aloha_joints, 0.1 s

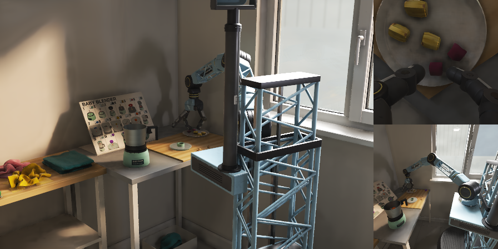R joints 30 60 31 63 -30 64 -59, 890 -227 49, -1 0 -100, 50 87 -1, 30, tips 0 -28 176, 30 124 157, 0 25 178, -30 122 159. Torso joints 441. Base. Camera -1301 1128 776, 83 -49 -27, -51 -86 0
[0.527, 1.053, 0.539, 1.101, -0.525, 1.121, -1.037, 0.20, 0.000, -0.028, 0.176, 0.030, 0.124, 0.157, 0.000, 0.025, 0.178, -0.030, 0.122, 0.159, 0.441, 0.000, 0.000, 0.000]

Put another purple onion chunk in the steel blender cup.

[0.526, 1.064, 0.535, 1.107, -0.528, 1.105, -1.034, 0.20, 0.000, -0.028, 0.176, 0.030, 0.124, 0.157, 0.000, 0.026, 0.178, -0.030, 0.125, 0.156, 0.441, 0.000, 0.000, 0.000]
